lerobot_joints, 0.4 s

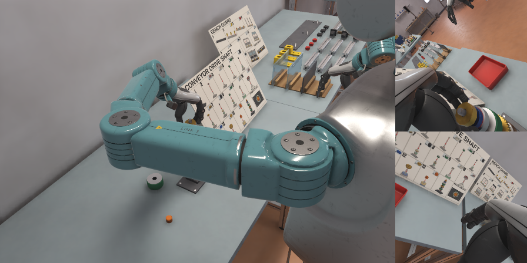R joints 52 86 -60 135 47 -60 59, 404 -338 212, 0 0 -100, 100 0 0, 96, tips 15 -12 123, 21 106 124, 4 106 125. L joints 93 42 -93 81 116 -60 -50, 531 163 242, 0 1 -100, -16 99 1, 39, tips 15 -20 124, 24 -74 125, 6 -74 125. Torso joints 351. Base. Camera -194 554 844, 69 -39 -61, -54 -84 -6
{"right_j1.pos": 51.7, "right_j2.pos": 86.3, "right_j3.pos": -59.9, "right_j4.pos": 134.5, "right_j5.pos": 47.4, "right_j6.pos": -59.7, "right_j7.pos": 58.9, "right_grip.pos": 100, "right_thumb_x.pos": 15.0, "right_thumb_y.pos": -12.0, "right_thumb_z.pos": 123.1, "right_index_x.pos": 21.2, "right_index_y.pos": 105.6, "right_index_z.pos": 124.3, "right_middle_x.pos": 4.1, "right_middle_y.pos": 106.3, "right_middle_z.pos": 125.3, "left_j1.pos": 93.3, "left_j2.pos": 41.8, "left_j3.pos": -93.0, "left_j4.pos": 81.2, "left_j5.pos": 116.2, "left_j6.pos": -59.6, "left_j7.pos": -49.9, "left_grip.pos": 41, "left_thumb_x.pos": 14.7, "left_thumb_y.pos": -19.7, "left_thumb_z.pos": 124.2, "left_index_x.pos": 23.7, "left_index_y.pos": -73.9, "left_index_z.pos": 125.2, "left_middle_x.pos": 6.3, "left_middle_y.pos": -73.8, "left_middle_z.pos": 125.2, "t1.pos": 351.4, "forward.pos": 0.0, "left.pos": 0.0, "turn_left.pos": 0.0}

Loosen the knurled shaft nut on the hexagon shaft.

{"right_j1.pos": 51.7, "right_j2.pos": 86.3, "right_j3.pos": -59.9, "right_j4.pos": 134.6, "right_j5.pos": 47.4, "right_j6.pos": -59.8, "right_j7.pos": 58.9, "right_grip.pos": 100, "right_thumb_x.pos": 15.0, "right_thumb_y.pos": -12.0, "right_thumb_z.pos": 123.1, "right_index_x.pos": 21.2, "right_index_y.pos": 105.6, "right_index_z.pos": 124.3, "right_middle_x.pos": 4.0, "right_middle_y.pos": 106.3, "right_middle_z.pos": 125.3, "left_j1.pos": 90.6, "left_j2.pos": 28.6, "left_j3.pos": -87.3, "left_j4.pos": 58.0, "left_j5.pos": 122.7, "left_j6.pos": -85.7, "left_j7.pos": -86.6, "left_grip.pos": 28, "left_thumb_x.pos": 15.6, "left_thumb_y.pos": -25.1, "left_thumb_z.pos": 124.2, "left_index_x.pos": 23.7, "left_index_y.pos": -66.2, "left_index_z.pos": 125.2, "left_middle_x.pos": 6.3, "left_middle_y.pos": -67.0, "left_middle_z.pos": 125.2, "t1.pos": 351.6, "forward.pos": 0.0, "left.pos": 0.0, "turn_left.pos": 0.0}
